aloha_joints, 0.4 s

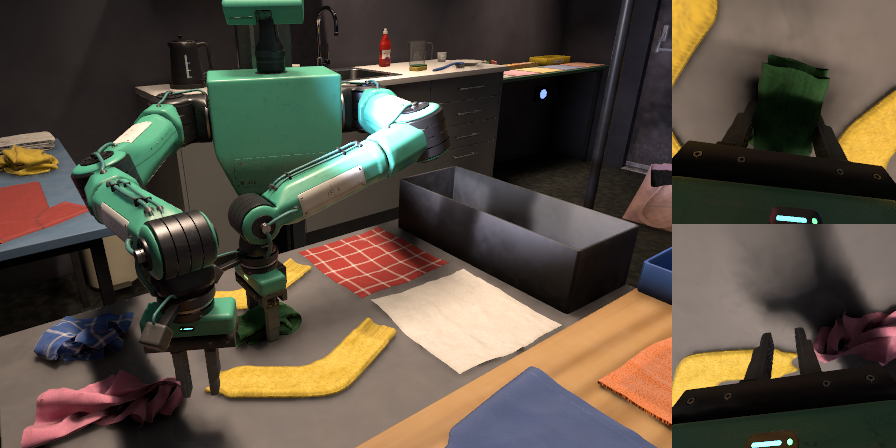R joints 85 16 -76 42 77 -94 32, 808 -202 75, 0 0 -100, -13 -99 0, 26. L joints 94 1 -106 75 98 -75 3, 600 -102 12, 0 0 -100, -94 -35 0, 60. Torso joints 449. Base. Camera 1364 -139 534, -90 20 -40, 23 97 -2
[1.645, 0.013, -1.857, 1.311, 1.716, -1.314, 0.060, 0.55, 1.484, 0.272, -1.324, 0.725, 1.344, -1.647, 0.566, 0.23, 0.449, 0.000, 0.000, 0.000]

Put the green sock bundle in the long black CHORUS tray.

[1.643, 0.014, -1.857, 1.315, 1.714, -1.311, 0.062, 0.50, 1.484, 0.272, -1.324, 0.725, 1.344, -1.648, 0.566, 0.23, 0.449, 0.000, 0.000, -0.001]
